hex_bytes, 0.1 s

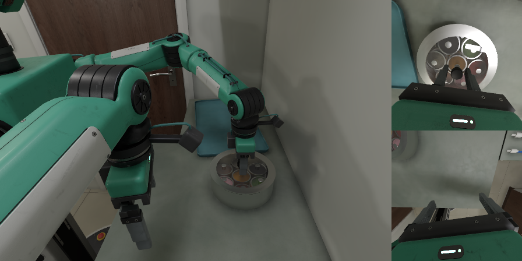R -107 300 233, 0 100 0, 12 0 -99, 110. L 108 444 482, 0 100 1, -8 1 -100, 42. Base. Camera 1376, -4 54 84, 100 8 0

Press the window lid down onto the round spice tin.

8008008008008008000008017FD8298008008009F0800800800
